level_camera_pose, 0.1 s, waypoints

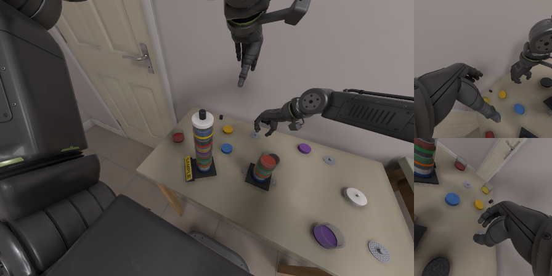R 217 388 373, 0 100 -1, -70 0 71, 24, tips 13 21 105, 20 57 105, 5 58 106, -8 34 55, -18 33 50. L 100 157 352, 0 100 0, -44 0 -90, 81, tips 13 10 103, 18 -89 104, 3 -90 105, -11 -90 102, -24 -88 86. Base. Camera 488, 0 75 66, 100 0 0
R554597343500600499430500571024t500500500i500500500m500500500r500500500l500500500 L525539338500600500456500410081t500500500i500500500m500500500r500500500l500500500 B500500500

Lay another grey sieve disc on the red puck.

R557608359500600500437500577023l499500500 L525539338501600500456500410081
